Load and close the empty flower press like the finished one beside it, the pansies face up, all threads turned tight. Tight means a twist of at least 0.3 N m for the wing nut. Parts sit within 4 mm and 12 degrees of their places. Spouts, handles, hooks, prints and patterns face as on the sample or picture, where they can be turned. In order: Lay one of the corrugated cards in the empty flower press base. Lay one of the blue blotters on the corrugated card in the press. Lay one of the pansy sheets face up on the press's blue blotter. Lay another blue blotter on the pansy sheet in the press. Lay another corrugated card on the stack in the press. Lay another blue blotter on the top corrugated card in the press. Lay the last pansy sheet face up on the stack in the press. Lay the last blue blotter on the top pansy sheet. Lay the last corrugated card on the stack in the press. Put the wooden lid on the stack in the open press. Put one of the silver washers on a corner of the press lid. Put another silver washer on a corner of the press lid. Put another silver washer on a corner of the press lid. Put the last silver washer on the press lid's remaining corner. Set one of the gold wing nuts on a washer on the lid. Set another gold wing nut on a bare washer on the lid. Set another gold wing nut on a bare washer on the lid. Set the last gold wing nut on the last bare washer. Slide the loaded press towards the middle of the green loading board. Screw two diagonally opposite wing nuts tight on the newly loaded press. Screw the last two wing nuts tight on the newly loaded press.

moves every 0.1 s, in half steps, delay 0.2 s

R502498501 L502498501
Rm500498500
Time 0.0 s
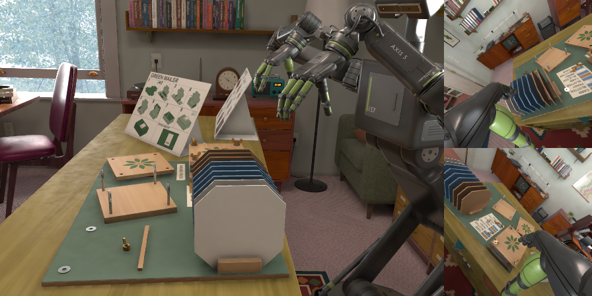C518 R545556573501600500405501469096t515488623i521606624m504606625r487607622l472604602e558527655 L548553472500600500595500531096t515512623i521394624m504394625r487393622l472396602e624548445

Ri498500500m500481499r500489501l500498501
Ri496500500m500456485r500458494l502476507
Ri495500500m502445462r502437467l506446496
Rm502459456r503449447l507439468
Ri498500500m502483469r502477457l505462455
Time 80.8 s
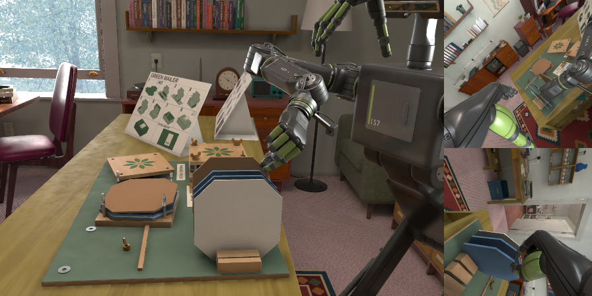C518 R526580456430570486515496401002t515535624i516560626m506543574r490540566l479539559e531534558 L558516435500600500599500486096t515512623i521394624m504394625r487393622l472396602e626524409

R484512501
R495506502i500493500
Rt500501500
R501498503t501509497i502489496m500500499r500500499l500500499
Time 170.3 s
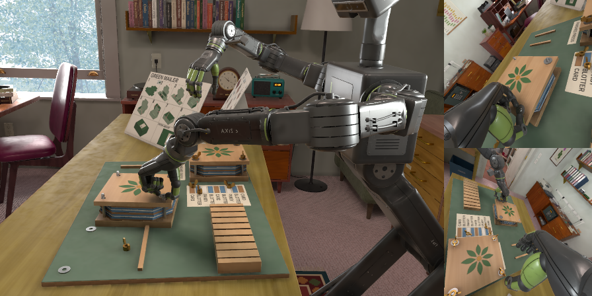C518 R488563583500600500438500422065t515507624i521587625m504587625r487587621l473590609e551541654 L466610475500600500585500447008t518469607i518438608m506455566r490458559l479460554e550547422

L503504499t500499500i500501500
Lt500501500i500499500
Lt500504501i500497500
Lt500505500i500495500
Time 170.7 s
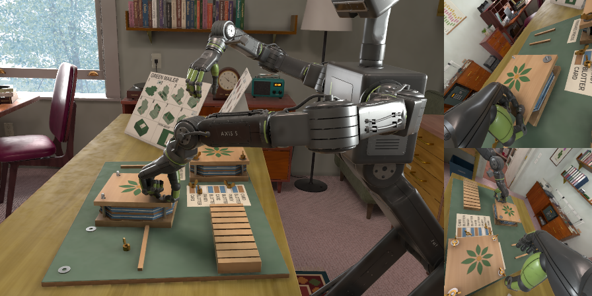C518 R488563583500600500438500422065t515507624i521587625m504587625r487587621l473590609e550541654 L466611475500600500585500447008t518470607i518438608m506455566r490458559l479460554e550548422

Li499495500m500501504r500501503l500500502
Lm500501505r500501505l500502503
Lt499500500m500500505
L500496500m500500504r500501504l501501503
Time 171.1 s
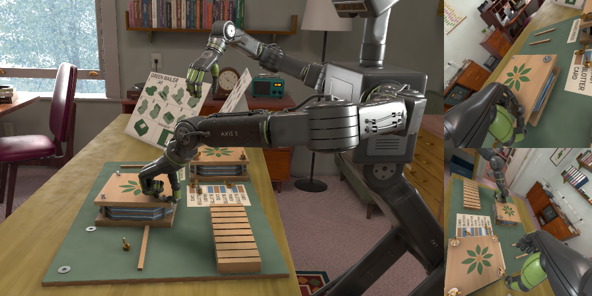C518 R488563583500600500438500422065t515507624i521587625m504587625r487587621l473590609e551541654 L466611475500600500585500447015t518474607i518432608m506456568r490459560l479460555e550548422

L502486501m500500503r500500502
L503474499r500500502
L503466499l500500501
L503462499
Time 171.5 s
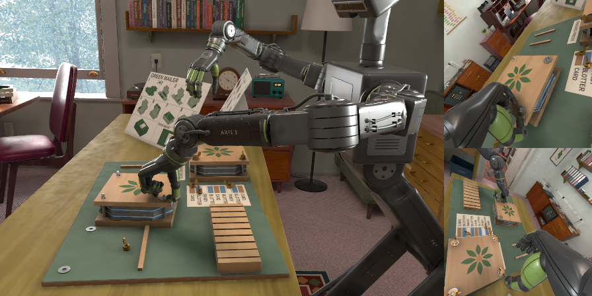C518 R488563583500600500438500422065t515507624i521587625m504587625r487587621l473590609e551541654 L466609475500600500585500447015t517474607i517432608m506456574r490460565l479461558e550547422

L502452501l500500501
L503444499e501472503
L503444499
L503454499
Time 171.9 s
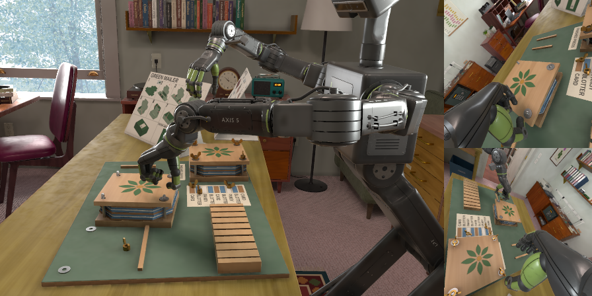C518 R488563583500600500438500422065t515507624i521587625m504587625r487587621l473590609e551541654 L466601475500600500585500447015t517474607i517432608m506456574r490460566l479462559e551545422

L503474499
hold
hold
hold
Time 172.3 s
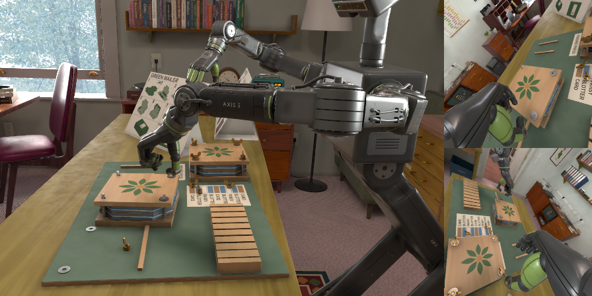C518 R488563583500600500438500422065t515507624i521587625m504587625r487587621l473590609e551541654 L466593475500600500585500447015t517474607i517432608m506456574r490460566l479461559e551540422

hold
B500500499
B499504492
B499512479
B498521463
R505496491502500501500 B498529450
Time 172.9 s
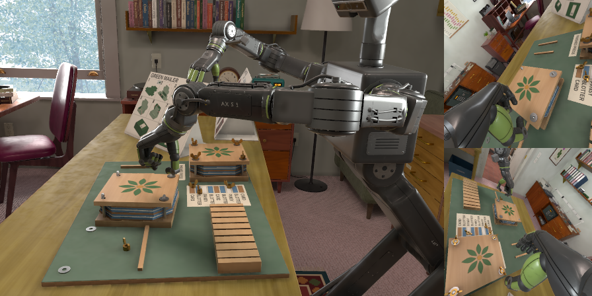C518 R489563584501600499436500423065t515507624i521587625m504587625r487587621l473590609e552541654 L465593477500600499584499446015t517474607i517432608m506456574r490460566l479461559e551540422

B497535440
B497539433
B497541428
B498541428
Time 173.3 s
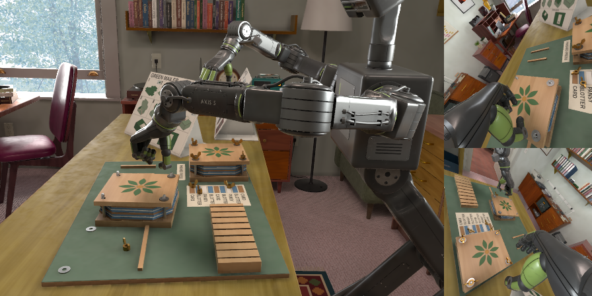C518 R503563590500600500423500436065t515507624i521587625m504587625r487587621l473590609e577541647 L459593488500600500573500431015t517474607i517432608m506456574r490460566l479461559e532540420

B498539431
B498535439
B498529448
B498522460
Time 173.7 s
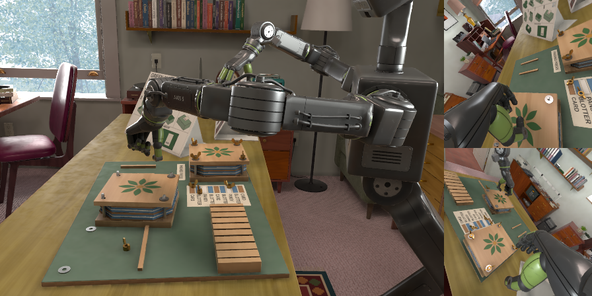C518 R518563594500600500412500453065t515507624i521587625m504587625r487587621l473590609e603541634 L455593503500600500557500418015t517474607i517432608m506456574r490460566l479461559e512540422

B498514475
B499506489
hold
hold
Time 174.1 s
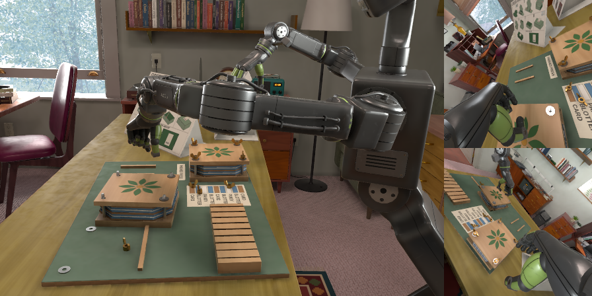C518 R525563594500600500408500461065t515507624i521587625m504587625r487587621l473590609e613541628 L454593510500600500550500413015t517474607i517432608m506456574r490460566l479461559e505540423

hold
hold
hold
hold
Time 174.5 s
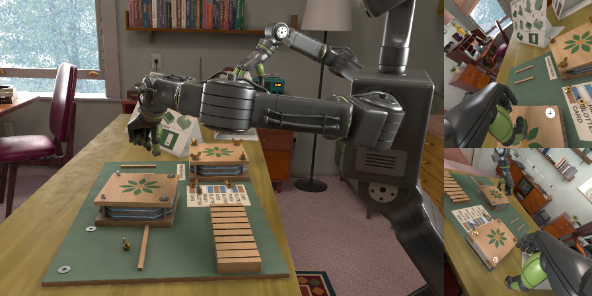C518 R525563595500600500408500461065t515507624i521587625m504587625r487587621l473590609e613541628 L454593511500600499550499413015t517474607i517432608m506456574r490460566l479461559e504540424

hold
hold
L488498458500492500500
L473498417500486500500
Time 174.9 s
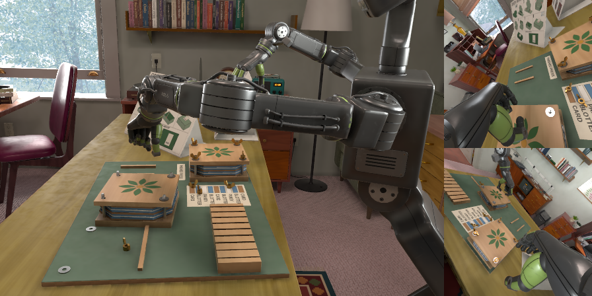C518 R525563595500600500408500461065t515507624i521587625m504587625r487587621l473590609e613541628 L454593510500600500550500413015t517474607i517432608m506456574r490460566l479461559e504540423

L467498398500482500500
L468498401500482500500e524504449
L467498402500476500500e524502454
L467498402500470500500e525504455
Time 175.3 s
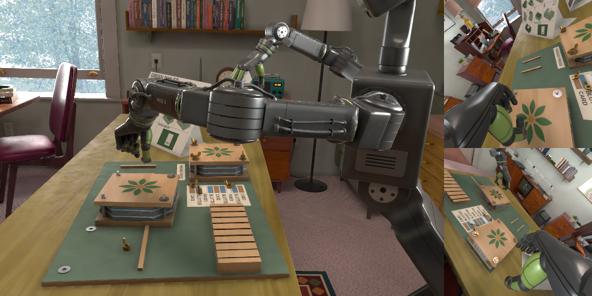C518 R525563595500600500408500461065t515507624i521587625m504587625r487587621l473590609e613541628 L448593494500600500559500419015t517474607i517432608m506456574r490460566l479461559e508542415

L467500402500466500500e525500459
L468498403500462500500
L468498403499460502500
L468502403499460502500
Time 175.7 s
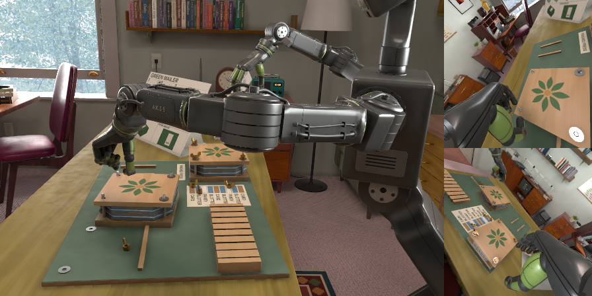C518 R525563595500600500408500461065t515507624i521587625m504587625r487587621l473590609e613541628 L441593472500600500576500435015t517474607i517432608m506456574r490460566l479461559e513542405

L468514408500464500500
L470532413500468500500
L475552422498476499500
L478566428498482499500e503518495
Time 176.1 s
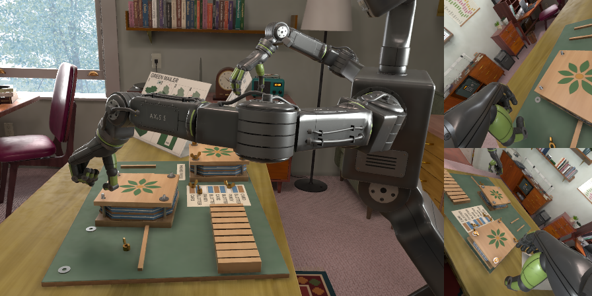C518 R525563594500600500408500461065t515507624i521587625m504587625r487587621l473590609e613541628 L434596452500600501591500459015t517474607i517432608m506456574r490460566l479461559e518544398

L478572433499484502500e498516499
L477572435499484502500
L479572435500484500500
L482568439500486500500
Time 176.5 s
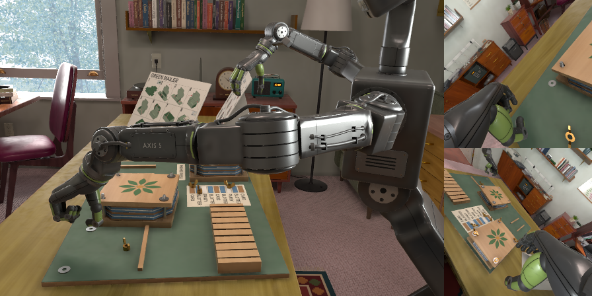C518 R525563594500600500408500461065t515507624i521587625m504587625r487587621l473590609e613541628 L428610436500600500596500472015t517474607i517432608m506456574r490460566l479461559e519548396

L488540462499492502500
L497510487
hold
hold
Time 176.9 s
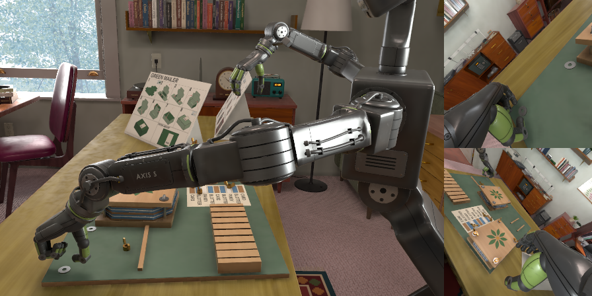C518 R525563594500600500408500461065t515507624i521587625m504587625r487587621l473590609e613541628 L424622426500600500598500480015t517474607i517432608m506456574r490460566l479461559e518553397

hold
hold
L502498501
L503498504
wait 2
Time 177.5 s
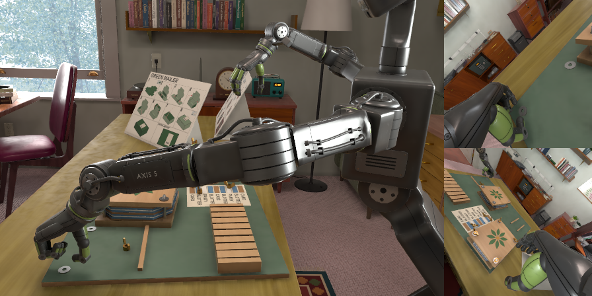C518 R525563594500600500408500461065t515507624i521587625m504587625r487587621l473590609e613541628 L425622426500600500598500480015t517474607i517432608m506456574r490460566l479461559e518553397

hold
L494510499
L487524498
L489526499
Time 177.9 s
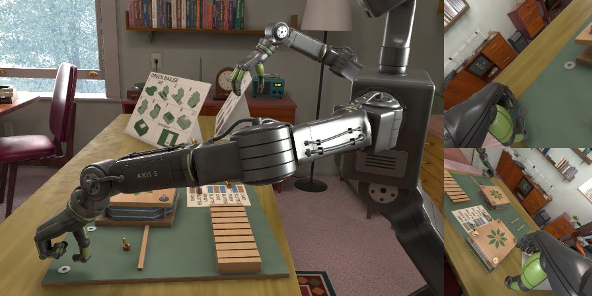C518 R525563594500600500408500461065t515507624i521587625m504587625r487587621l473590609e613541628 L424623426500600500598500480015t517474607i517432608m506456574r490460566l479461559e517553398

L497520501
L503512499
L503506499t501495500i501505500
L502500501
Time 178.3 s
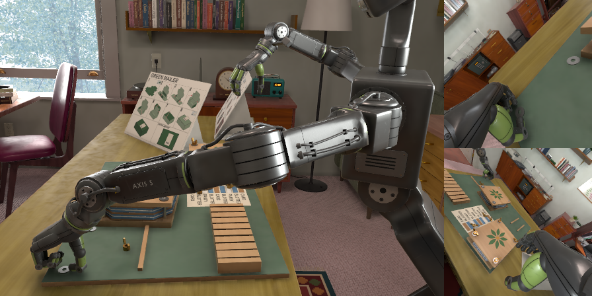C518 R525563594500600500408500461065t515507624i521587625m504587625r487587621l473590609e613541628 L423628426500600500598500480015t517474607i517432608m506456574r490460566l479461559e516556400

L504502502t500496500i500505500
Li500505500
hold
Lt500502499i500501500
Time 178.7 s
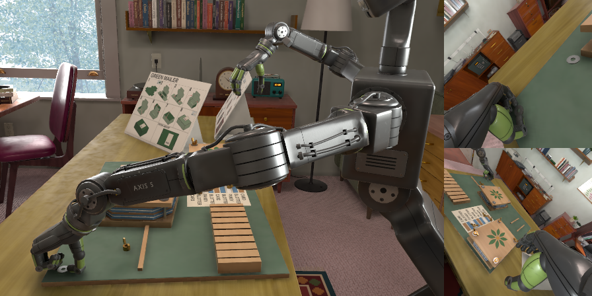C518 R525563594500600500408500461065t515507624i521587625m504587625r487587621l473590609e613541628 L422629426500600500598500480009t518470607i518436608m506456574r490460566l479461559e515556401

Lt500499498i500502498m500500499r500500499l500499499
L503500499i500503498m500500497r500500497l500499498
L504492500t501497499i501504499l501500497
L504484500t501497499m500500497r500500497l501500497
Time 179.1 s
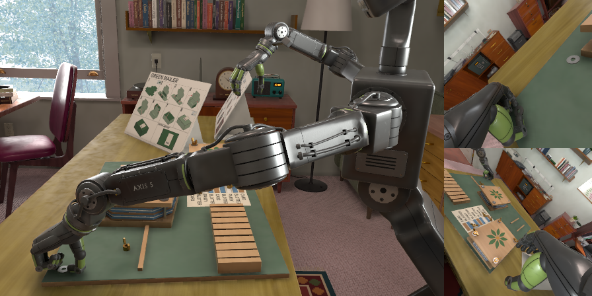C518 R525563594500600500408500461065t515507624i521587625m504587625r487587621l473590609e613541628 L422629426500600500598500480009t517470606i518437607m507456573r490460565l479461558e515556401

L503472499t501496498i501505498m500500497r500500497
L501464507t500495498i501506498m500500497l500500498
L506460541m500500497r500500497l500500498e495478504
L510458577m500500497l500499498e489472517
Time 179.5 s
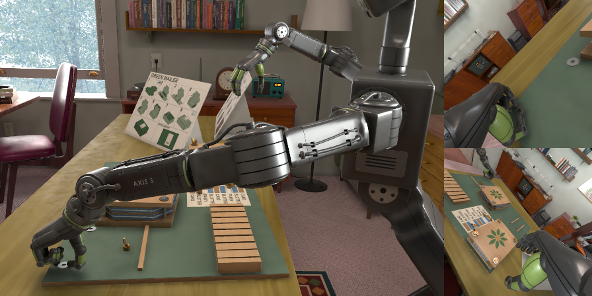C518 R525563594500600500408500461065t515507624i521587625m504587625r487587621l473590609e613541628 L423625426500600500598500480008t518470606i518438608m507456569r490460561l479461555e516555400

L510458595m500500497r500500497l500499498e484476523
L511458598t500494497i501507497m500500497l500499498e481478528
L511456598r499499498e478478534
L512456596m500499498l500499499e479478537
